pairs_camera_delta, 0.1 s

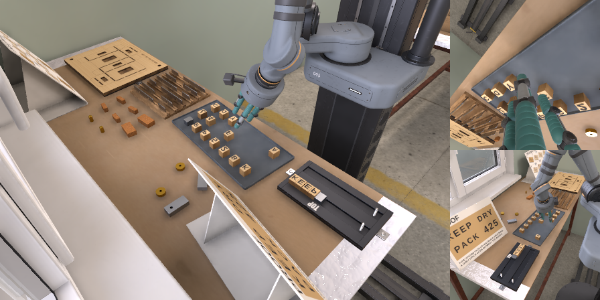R 50 -99 985, -28 40 87, 57 80 -19, 42. Base. Camera 1474, -3 -73 -69

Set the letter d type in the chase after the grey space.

position x=-28 y=-28 z=+31 rotation rx=+0.5 ry=+0.8 rz=+0.6 | base forward=+0 left=+0 turn_left=+0.0
